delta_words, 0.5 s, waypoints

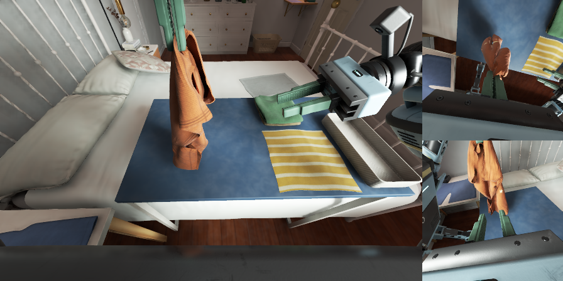R 151 176 233, -92 39 3, 1 -5 100, 30. L -49 65 232, 0 100 -1, 100 0 6, 3. Base. Head 0 52. Camera 1231, 0 78 62, 100 0 0

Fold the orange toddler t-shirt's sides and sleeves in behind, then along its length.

R left 22 up 11 away 13 tipnear 1 tipleft 4 L right 0 ccw 21 tipleft 1 open 1 B499500500 E499500
